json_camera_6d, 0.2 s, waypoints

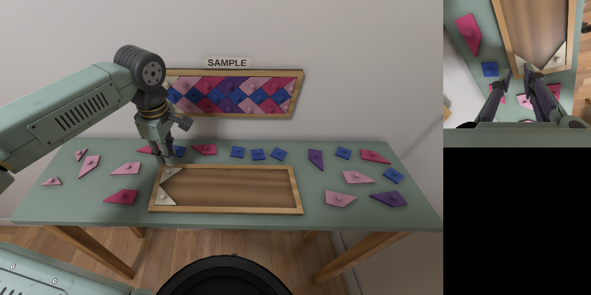R -145 19 571, 2 67 74, -25 72 -65, 25. Base. Camera 510, 0 -67 -74
{"arm": {"position": [-0.145, 0.019, 0.571], "rotation": [0.968, 0.176, -0.181, -0.252, 0.721, -0.645], "gripper": 0.025}, "base": [0.000, 0.000, 0.000]}

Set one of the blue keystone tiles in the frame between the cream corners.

{"arm": {"position": [-0.140, -0.019, 0.632], "rotation": [0.996, 0.066, -0.062, -0.091, 0.737, -0.670], "gripper": 0.025}, "base": [0.000, 0.000, 0.000]}
